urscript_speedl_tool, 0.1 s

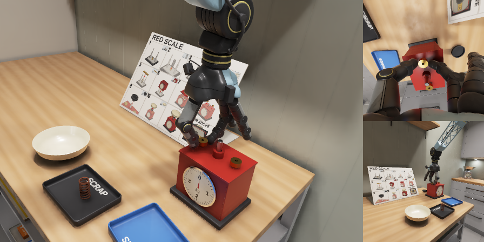R 86 359 574, -1 100 -1, 86 1 51, 24, tips 0 -26 175, 30 111 168, 0 22 178, -30 108 170. Camera 514, 5 49 87, 100 -9 0

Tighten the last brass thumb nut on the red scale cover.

speedl(in_tool([0.003, -0.003, 0.002, -0.03, 0.01, -1.80]), a=5)
rq_move(212)
set_thumb([0.000, 0.000, 0.000])
set_index([0.000, 0.000, 0.000])
set_middle([0.000, 0.000, 0.000])
set_ring([0.000, 0.000, 0.000])
